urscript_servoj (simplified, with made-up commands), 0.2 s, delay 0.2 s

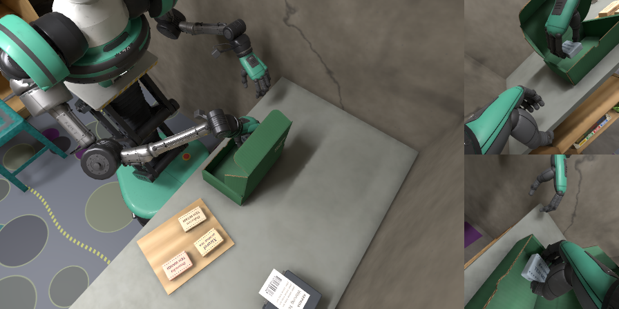R joints 49 11 -56 86 54 -66 -42, 488 106 890, 27 0 -96, -2 100 -1, 39, tips 16 20 125, 21 77 125, 4 71 126, -13 70 122, -28 70 109. L joints -19 19 19 136 34 -75 -9, 370 297 890, 7 -1 -100, -98 19 -7, 52, tips 15 -13 124, 21 -80 125, 4 -80 125, -12 -81 121, -27 -82 109. Torso joints 299. Base. Camera 754 -345 1755, -28 38 -88, 80 61 1
right: servoj([0.8603, 0.1882, -0.9728, 1.4940, 0.9442, -1.1508, -0.7398])
right: rq_move(151)
right: set_thumb([0.016, 0.020, 0.125])
right: set_index([0.021, 0.077, 0.125])
right: set_middle([0.004, 0.071, 0.126])
right: set_ring([-0.013, 0.070, 0.122])
right: set_little([-0.028, 0.070, 0.109])
left: servoj([-0.3319, 0.3347, 0.3325, 2.3723, 0.5853, -1.3116, -0.1529])
left: rq_move(117)
left: set_thumb([0.015, -0.013, 0.124])
left: set_index([0.021, -0.080, 0.125])
left: set_middle([0.004, -0.080, 0.125])
left: set_ring([-0.012, -0.081, 0.121])
left: set_little([-0.027, -0.082, 0.109])
set_torso([0.299])
set_base([0.000, 0.000, 0.0000])

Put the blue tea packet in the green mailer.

right: servoj([0.8027, 0.1641, -0.9973, 1.3566, 0.9377, -1.0196, -0.8446])
right: rq_move(162)
right: set_thumb([0.015, 0.024, 0.124])
right: set_middle([0.004, 0.069, 0.125])
right: set_ring([-0.013, 0.068, 0.122])
left: servoj([-0.3318, 0.3345, 0.3329, 2.3719, 0.5863, -1.3116, -0.1532])
left: rq_move(118)
left: set_middle([0.004, -0.079, 0.125])
left: set_ring([-0.012, -0.080, 0.121])
left: set_little([-0.027, -0.083, 0.109])
set_base([0.000, 0.000, -0.0002])
